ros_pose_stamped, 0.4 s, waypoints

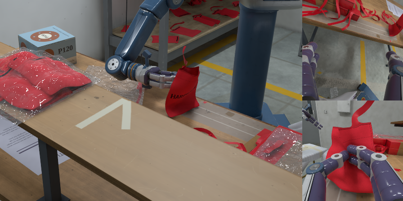R 611 -458 866, 62 78 8, 78 -62 12, 0, tips 0 -14 144, 12 -2 145, -12 -1 144. L 642 36 911, 43 -70 -57, -66 -68 33, 126, tips 0 75 145, 12 -74 147, -12 -74 147. Camera 2009 -676 1598, -87 8 -49, 9 100 2
right_pose: {position: {x: 0.6111, y: -0.4585, z: 0.8656}, orientation: {x: -0.590, y: -0.332, z: -0.680, w: 0.282}}
right_gripper: {position: 0.0000}
right_thumb: {thumb_x: 0.0000, thumb_y: -0.0142, thumb_z: 0.1439}
right_index: {index_x: 0.0115, index_y: -0.0025, index_z: 0.1449}
right_middle: {middle_x: -0.0115, middle_y: -0.0014, middle_z: 0.1445}
left_pose: {position: {x: 0.6421, y: 0.0363, z: 0.9107}, orientation: {x: 0.847, y: -0.265, z: 0.349, w: 0.303}}
left_gripper: {position: 0.1261}
left_thumb: {thumb_x: 0.0000, thumb_y: 0.0751, thumb_z: 0.1454}
left_index: {index_x: 0.0115, index_y: -0.0741, index_z: 0.1465}
left_middle: {middle_x: -0.0115, middle_y: -0.0741, middle_z: 0.1465}

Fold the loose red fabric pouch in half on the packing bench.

right_pose: {position: {x: 0.5979, y: -0.4674, z: 0.8484}, orientation: {x: -0.654, y: -0.349, z: -0.612, w: 0.275}}
right_thumb: {thumb_x: 0.0000, thumb_y: -0.0076, thumb_z: 0.1414}
right_index: {index_x: 0.0115, index_y: -0.0078, index_z: 0.1422}
right_middle: {middle_x: -0.0115, middle_y: -0.0052, middle_z: 0.1426}
left_pose: {position: {x: 0.6418, y: 0.0364, z: 0.9111}, orientation: {x: 0.846, y: -0.265, z: 0.349, w: 0.303}}
